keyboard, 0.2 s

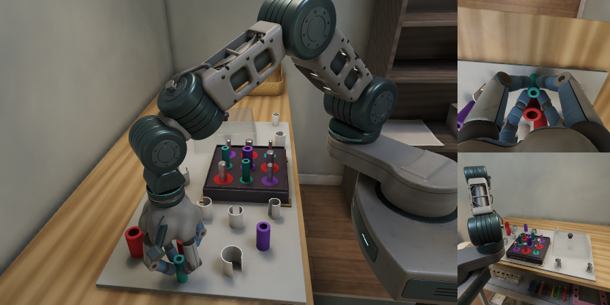R -115 483 393, 0 100 0, -68 0 73, 20, tips 0 -19 158, 19 0 158, 0 20 158, -20 0 158. Base. Camera 552, -2 52 85, 100 4 0

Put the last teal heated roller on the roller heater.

> x16 thumb 0 -2 -1 index 1 0 -1 middle 0 1 -1 ring 0 0 -1
